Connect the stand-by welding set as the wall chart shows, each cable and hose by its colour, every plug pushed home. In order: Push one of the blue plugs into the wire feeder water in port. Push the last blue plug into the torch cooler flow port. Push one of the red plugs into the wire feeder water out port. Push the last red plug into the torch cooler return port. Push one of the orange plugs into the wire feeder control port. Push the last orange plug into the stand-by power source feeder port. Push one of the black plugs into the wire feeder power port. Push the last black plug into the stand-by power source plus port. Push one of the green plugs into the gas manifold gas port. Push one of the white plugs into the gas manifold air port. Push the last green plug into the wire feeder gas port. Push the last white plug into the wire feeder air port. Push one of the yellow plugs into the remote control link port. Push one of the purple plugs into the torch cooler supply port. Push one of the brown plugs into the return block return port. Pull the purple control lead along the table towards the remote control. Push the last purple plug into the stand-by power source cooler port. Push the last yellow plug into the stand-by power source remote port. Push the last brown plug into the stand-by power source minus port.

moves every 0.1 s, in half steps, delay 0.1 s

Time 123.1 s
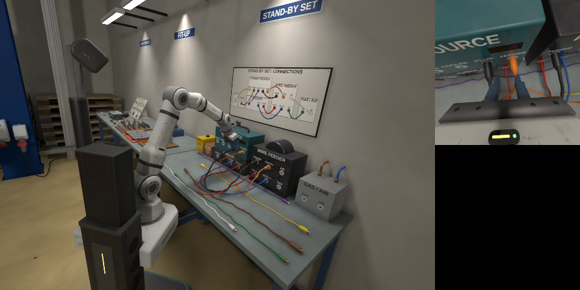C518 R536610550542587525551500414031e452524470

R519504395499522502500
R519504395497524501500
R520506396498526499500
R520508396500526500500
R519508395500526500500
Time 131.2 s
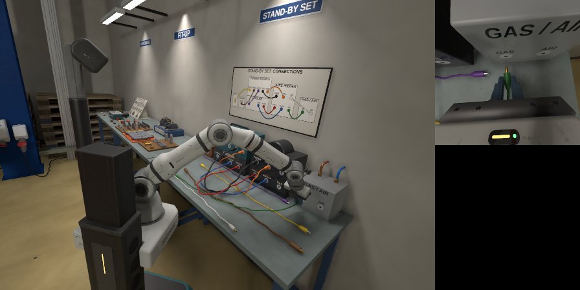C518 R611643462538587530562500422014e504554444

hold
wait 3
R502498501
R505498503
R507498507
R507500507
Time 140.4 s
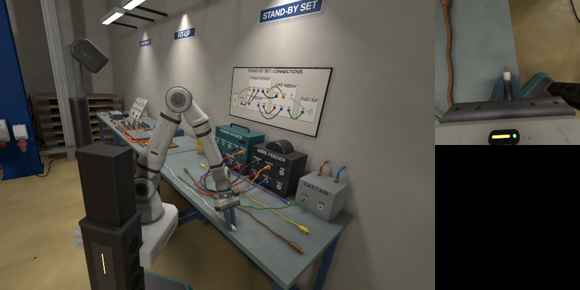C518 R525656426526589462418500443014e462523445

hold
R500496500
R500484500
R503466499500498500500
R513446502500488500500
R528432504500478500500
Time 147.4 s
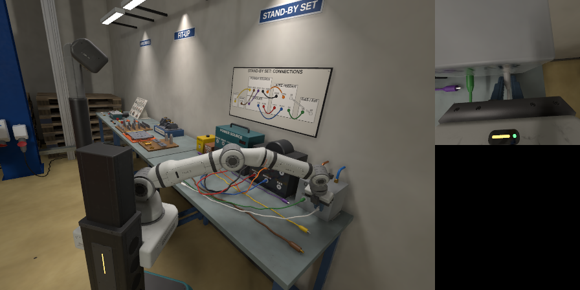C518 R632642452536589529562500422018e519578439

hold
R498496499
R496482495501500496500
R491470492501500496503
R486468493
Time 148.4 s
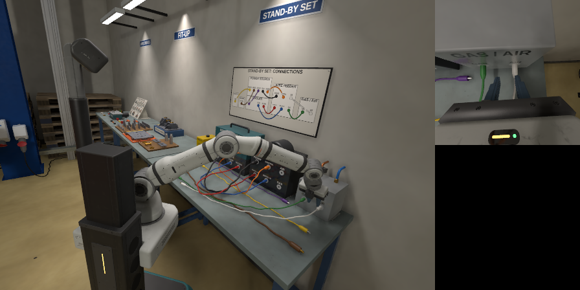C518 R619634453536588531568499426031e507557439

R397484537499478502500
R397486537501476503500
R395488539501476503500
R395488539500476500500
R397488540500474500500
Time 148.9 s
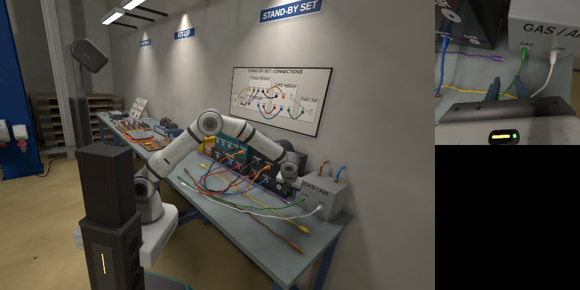C518 R591631464529588538581499442031e488538443

R397488540499472502500
R397490540499472502500
R397490540501472503500
R397490540501472503500
R397492540500472500500
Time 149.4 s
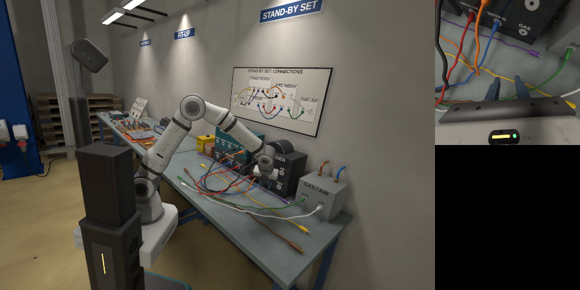C518 R563628474519588543593498464031e471527445

R398492543500472500500
R399494544501472503500
R400500547501470503500
R402506551500470500500
R404512555500472500500
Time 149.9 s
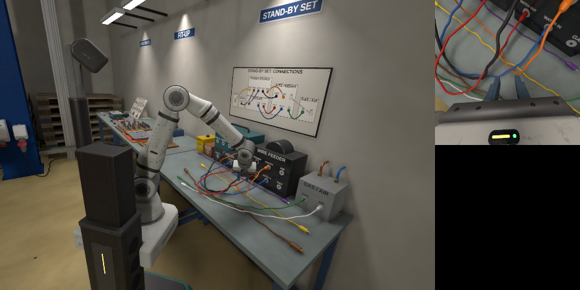C518 R536627486507588547599498489031e455521448

R408516557499472502500
R408516557499472502500
R406514556502472501500
R404512555502472501500
R404510555500472500500
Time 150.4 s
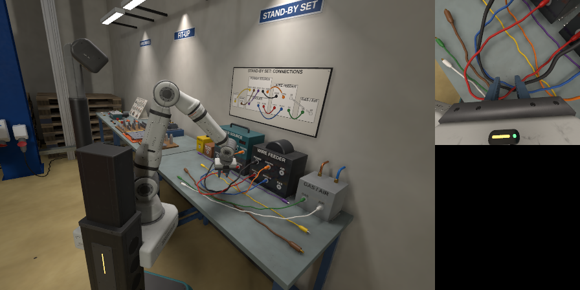C518 R510631501495588546599498515031e445519451

R403510553500472500500
R402510551501474503500
R402512551501474503500
R404512552500474500500
R404512552500476500500
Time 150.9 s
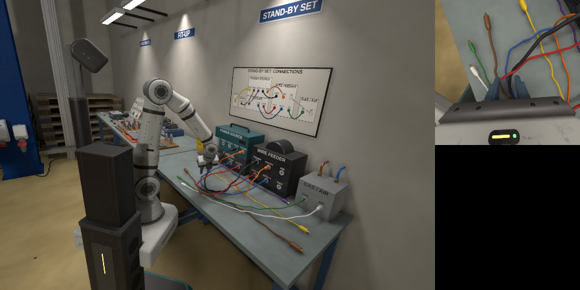C518 R483635515483589543592498539031e438518452

R402516551502476501500
R404518552502476501500
R407522551502478501500
R414526547501482503500
R430528538501484503500
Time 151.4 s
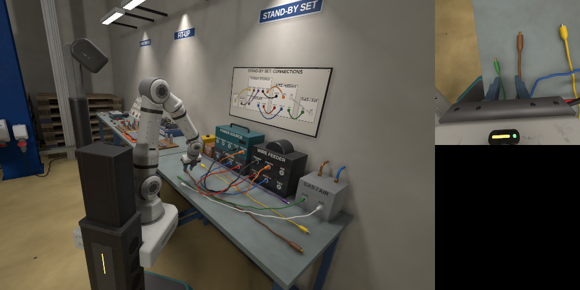C518 R457640528475589539582498558031e436518457

R451526528500488500500
R471522519500492500500
R487512508
R498502503502500501500
hold
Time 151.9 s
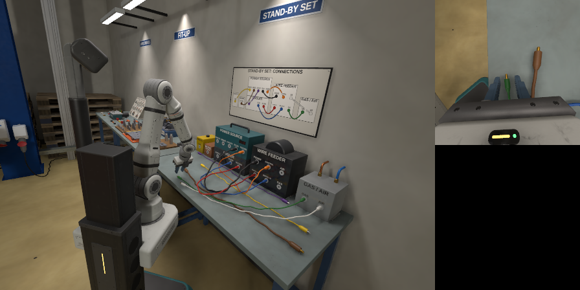C518 R448645534472589536577499564031e437519463

hold
R502510497501498503500
R504518493502496504500
R505526492502494504500
R504530491502494504500
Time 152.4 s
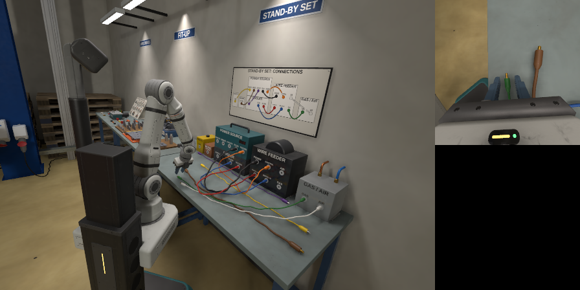C518 R448648533469588537576499565031e440520466

R504534493
R505532496
R502522497
R499514497
hold
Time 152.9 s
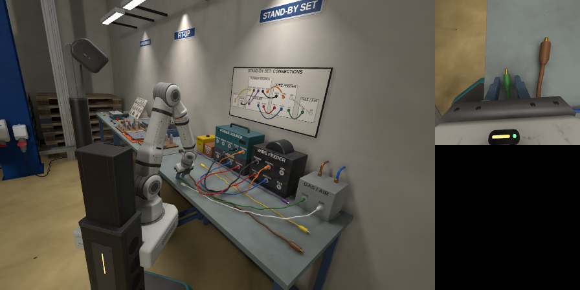C518 R449655531467587537574500567031e445523472

R500502500
R500502500500500500469
hold
hold
R502502504500500500500
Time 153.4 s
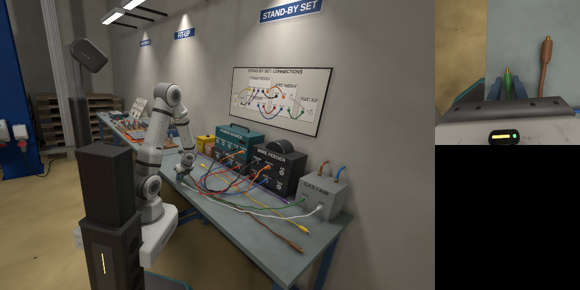C518 R449656531467587537574500567017e445523472

hold
hold
R502494501
R502480501
R502456497500502500500
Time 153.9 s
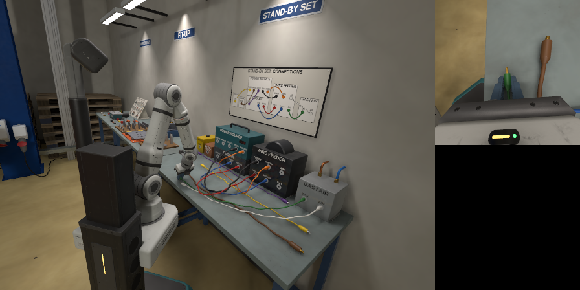C518 R449655531467587537574500567014e444522471

R509432489500508500500
R521418483500512500500
R530408476498514499500
R536406474498516499500
R540408469500518500500
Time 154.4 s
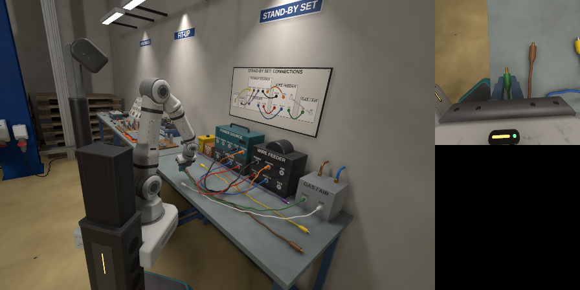C518 R454634527471587540580500560014e431517449

R545410465500518500500
R547412464498518499500
R551414462497518501500
R554416461499518502500
R556420458500520500500
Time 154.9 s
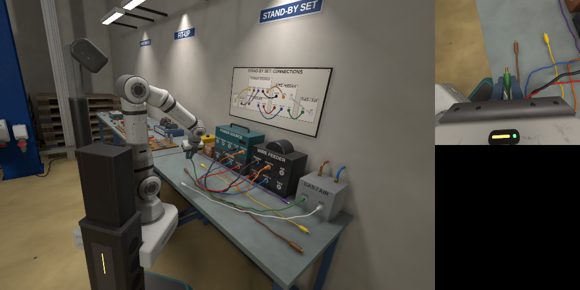C518 R467610517478587544589500545014e417517436

R557422456498520499500
R560424456498520499500
R565428456500520500500
R568432454500522500500
R571436453499522502500
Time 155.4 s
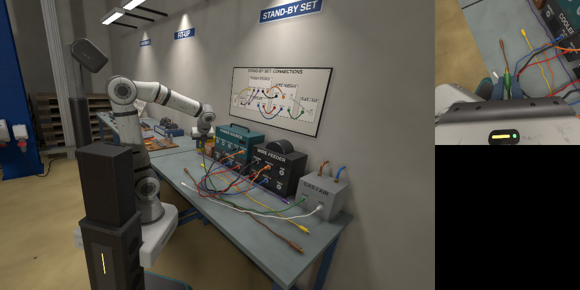C518 R483590505487587548596500527014e411518435

R574440453499522502500
R577444452500522500500
R579446449498522499500
R582452448498522499500
R585460451500522500500
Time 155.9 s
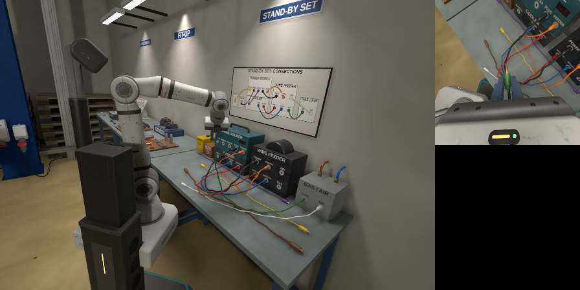C518 R503574492496587549600500507014e417517441

R588466450500522500500
R591472449500522500500
R594478452500522500500
R596488453498522499500
R596500455499522497500
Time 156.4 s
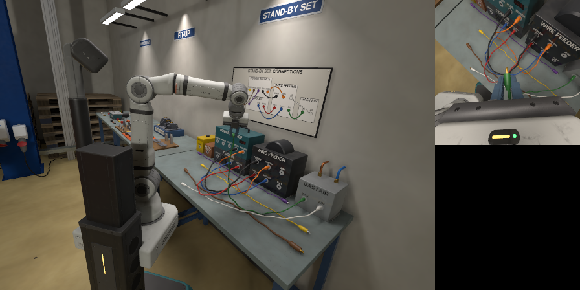C518 R527566478506587548599501486014e433517444

R598510459501522498500
R598522464500522500500
R596536470498522499500
R592546477499522497500
R586558485499522497500
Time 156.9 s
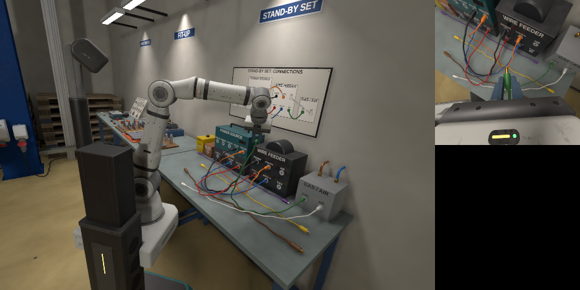C518 R553571468516587546594501466014e453520443

R583570494500522500500
R573578505500522500500
R564584511499522497500
R555590519499520497500
R548592525498520499500
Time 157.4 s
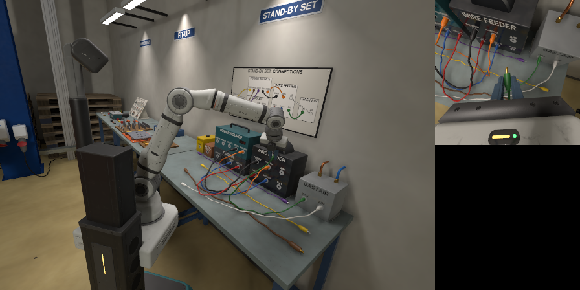C518 R574591468525587542585501448014e468526443

R542596530500520500500
R534596536501520498500
R529596540501518498500
R523594546498518499500
R519594548498518499500
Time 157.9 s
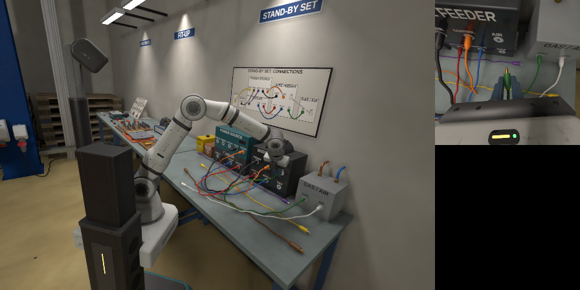C518 R584617476532587537575501433014e480532448

R515594550500516500500
R509588549500514500500
R505576547500514500500
R504556538501510498500
R504540527501508498500
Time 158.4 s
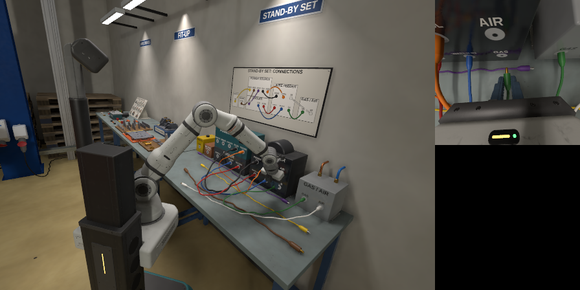C518 R587640489537588531564500423014e489539456

R503524517
R500510507
R499502502
hold
hold
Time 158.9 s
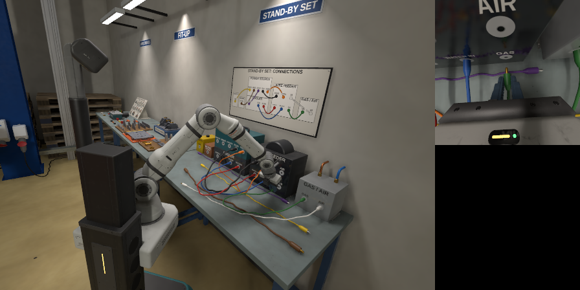C518 R587644492538587531562500422014e490541457

R502498501
R505498503499500502500
R507498504
R508498505497500501500
R508496505
R508498505
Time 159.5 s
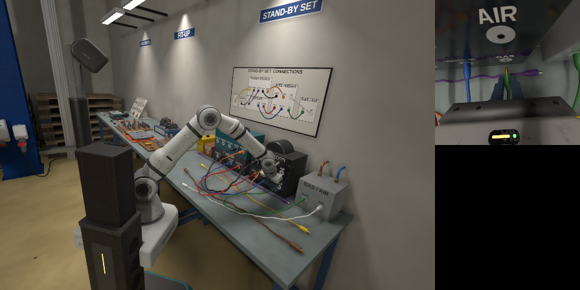C518 R589644493537588529562500422014e491542458

R508500505499498502500
R508500505
R507498507
R507500507
R510500507
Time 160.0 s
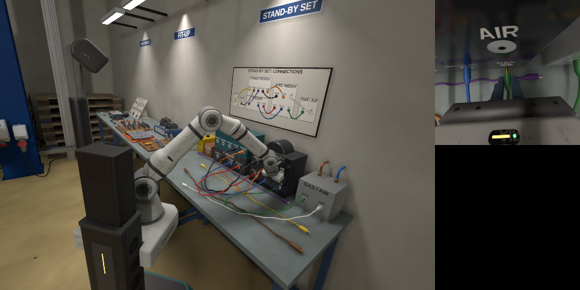C518 R591644495536588529563500422014e493544459

R510500507
R507498507
R508500505
R510500507
R512500508
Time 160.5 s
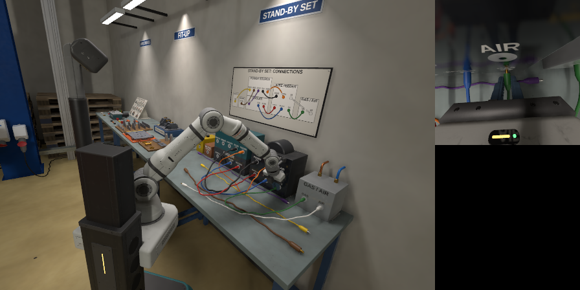C518 R593644497536589529563500422014e494545460

R512500508
R513500509
R517500511
R519500515
R522502517
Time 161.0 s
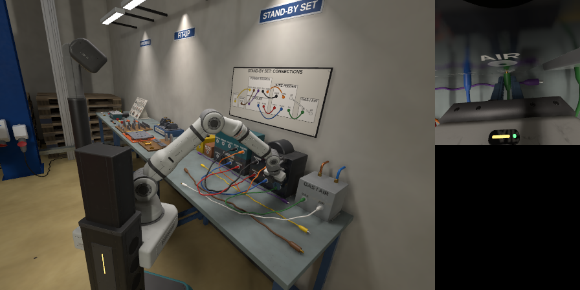C518 R594643497535589528563500422014e495546461

R503502502501500498500
R503502502502500497500
hold
hold
hold
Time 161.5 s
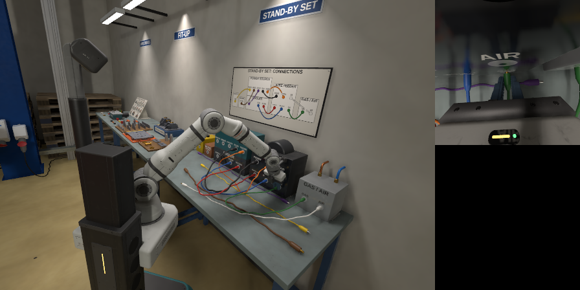C518 R594644497536589529563500422014e495546461

hold
R502500501501500498500
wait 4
R503500502
R508500505
R512500508
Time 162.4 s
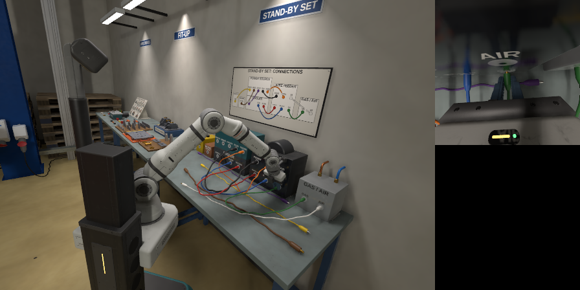C518 R594644497536589529563500422014e495546460

R515500510
R517500514
R521502516
R524502518502500494500
R527502520
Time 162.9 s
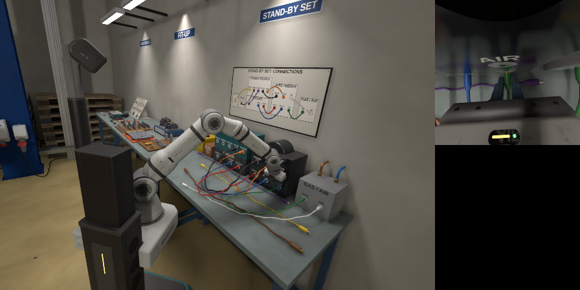C518 R594643497534590528563501422014e496547461

R505504503500500500500
hold
hold
hold
hold
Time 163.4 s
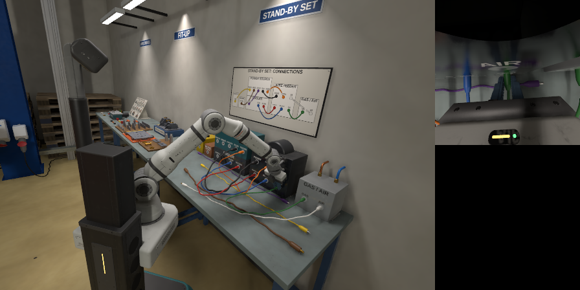C518 R595644498535589529563500422014e496546461

hold
R498504499499500502514
hold
hold
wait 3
R500498500
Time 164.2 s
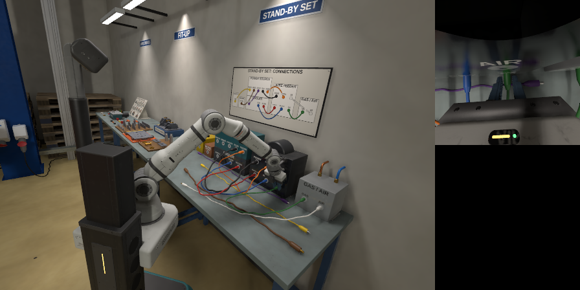C518 R595644498534590528563500422028e496547461

R495488497
R491474492500500500503
R479452484500494500500
R468434479500486500500
R452426475500478500500
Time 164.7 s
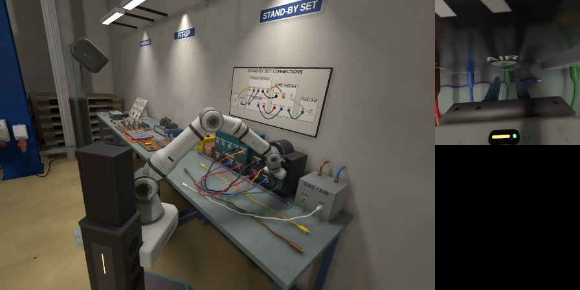C518 R591637496533590529565500424031e490541458

R433426478500472500500
R418434482502468501500
R409446488501466503500
R403460494499464502500
R399470501500462500500
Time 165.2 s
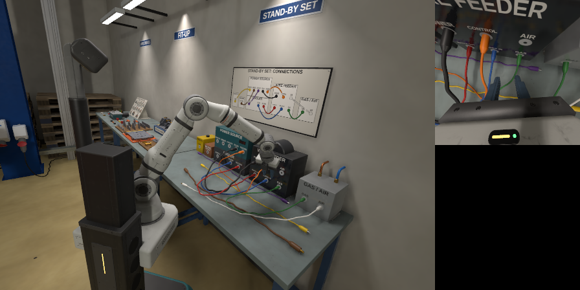C518 R571620491524589538584500445031e472528452

R397480507502462501500
R400488511501462503500
R402494515501462503500
R404498516502462501500
R404502516500462500500
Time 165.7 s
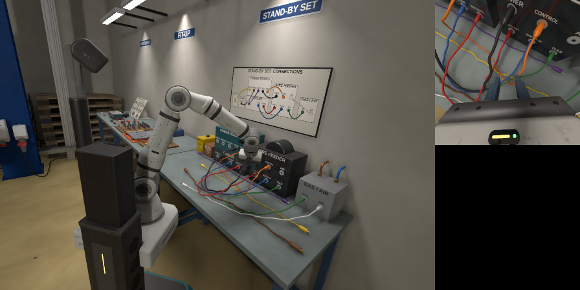C518 R544615493510589544597501477031e456521450

R405506517499462502500
R406508520501462503500
R409510522502462501500
R408514521502462501500
R408516521501464503500
